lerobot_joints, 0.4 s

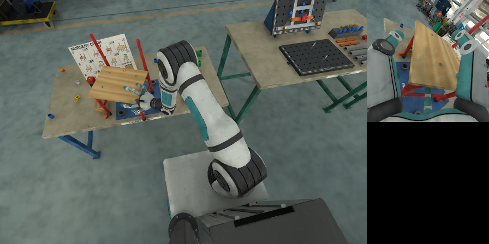R joints -20 61 107 144 69 -67, 628 352 268, 58 79 -20, 74 -61 -28, 150, tips 0 -83 146, 79 -25 147, 49 67 147, -48 67 147, -79 -25 147. Torso joints 806. Base. Head -12 62. Camera 6 175 1033, 46 -10 -88, -21 -98 0
{"j1.pos": -19.9, "j2.pos": 61.2, "j3.pos": 107.2, "j4.pos": 144.4, "j5.pos": 69.0, "j6.pos": -66.6, "grip.pos": 95, "thumb_x.pos": 0.0, "thumb_y.pos": -82.8, "thumb_z.pos": 146.4, "index_x.pos": 79.0, "index_y.pos": -25.5, "index_z.pos": 146.8, "middle_x.pos": 49.1, "middle_y.pos": 67.1, "middle_z.pos": 146.8, "ring_x.pos": -48.4, "ring_y.pos": 67.0, "ring_z.pos": 146.9, "little_x.pos": -78.7, "little_y.pos": -25.4, "little_z.pos": 146.9, "t1.pos": 805.8, "forward.pos": 0.0, "left.pos": 0.0, "turn_left.pos": 0.0, "pan.pos": -12.1, "tilt.pos": 62.0}

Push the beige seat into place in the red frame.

{"j1.pos": -20.7, "j2.pos": 61.5, "j3.pos": 105.8, "j4.pos": 145.0, "j5.pos": 68.0, "j6.pos": -66.1, "grip.pos": 93, "thumb_x.pos": 0.0, "thumb_y.pos": -79.8, "thumb_z.pos": 146.4, "index_x.pos": 78.0, "index_y.pos": -25.5, "index_z.pos": 146.8, "middle_x.pos": 48.1, "middle_y.pos": 66.1, "middle_z.pos": 146.8, "ring_x.pos": -48.4, "ring_y.pos": 65.9, "ring_z.pos": 146.9, "little_x.pos": -77.7, "little_y.pos": -25.4, "little_z.pos": 146.9, "t1.pos": 805.8, "forward.pos": -0.1, "left.pos": -0.1, "turn_left.pos": 0.0, "pan.pos": -11.9, "tilt.pos": 62.0}
